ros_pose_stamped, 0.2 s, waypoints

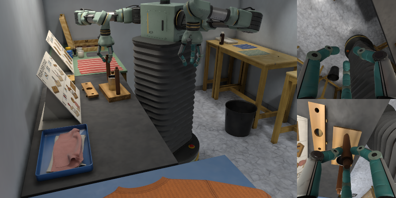R 382 -148 187, 0 0 -100, -73 68 0, 19, tips 0 -18 146, 17 9 146, -14 8 146. L 337 415 270, 0 0 -100, 81 -58 0, 36, tips 0 26 147, 23 -14 147, -22 -13 147. Base. Camera 1297 1033 607, -67 -62 -42, -68 74 -1
right_pose: {position: {x: 0.3822, y: -0.1476, z: 0.1872}, orientation: {x: -0.399, y: 0.917, z: 0.002, w: 0.002}}
right_gripper: {position: 0.0194}
right_thumb: {thumb_x: 0.0000, thumb_y: -0.0178, thumb_z: 0.1459}
right_index: {index_x: 0.0167, index_y: 0.0088, index_z: 0.1461}
right_middle: {middle_x: -0.0142, middle_y: 0.0081, middle_z: 0.1463}
left_pose: {position: {x: 0.3373, y: 0.4147, z: 0.2696}, orientation: {x: 0.889, y: 0.458, z: 0.000, w: 0.000}}
left_gripper: {position: 0.0363}
left_thumb: {thumb_x: 0.0000, thumb_y: 0.0259, thumb_z: 0.1469}
left_index: {index_x: 0.0227, index_y: -0.0135, index_z: 0.1465}
left_middle: {middle_x: -0.0225, middle_y: -0.0133, middle_z: 0.1469}
base: {forward: 0.0000, left: 0.0000, turn_left: 0.000}

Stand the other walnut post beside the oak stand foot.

right_pose: {position: {x: 0.3816, y: -0.1481, z: 0.1812}, orientation: {x: -0.399, y: 0.917, z: 0.002, w: 0.002}}
right_gripper: {position: 0.0053}
right_thumb: {thumb_x: 0.0000, thumb_y: -0.0069, thumb_z: 0.1409}
right_index: {index_x: 0.0023, index_y: 0.0009, index_z: 0.1389}
right_middle: {middle_x: -0.0002, middle_y: -0.0002, middle_z: 0.1384}
left_pose: {position: {x: 0.3374, y: 0.4150, z: 0.2694}, orientation: {x: 0.889, y: 0.458, z: 0.000, w: 0.000}}
left_gripper: {position: 0.0366}
left_index: {index_x: 0.0225, index_y: -0.0135, index_z: 0.1466}
left_middle: {middle_x: -0.0224, middle_y: -0.0133, middle_z: 0.1469}
base: {forward: -0.0003, left: -0.0008, turn_left: 0.001}
